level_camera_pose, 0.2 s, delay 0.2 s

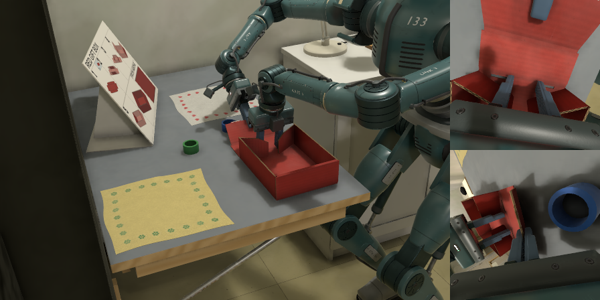R 28 672 1344, 27 67 -69, -24 75 62, 2. L 73 686 1242, -7 98 18, 93 0 36, 40. Base. Camera 1488, -3 49 87, 100 7 0
R507668586527567431476575562002 L518672561493598518593500536040 B500500500

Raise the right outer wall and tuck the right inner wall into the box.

R507668586527567431476574563003 L519673559494598516593500536040
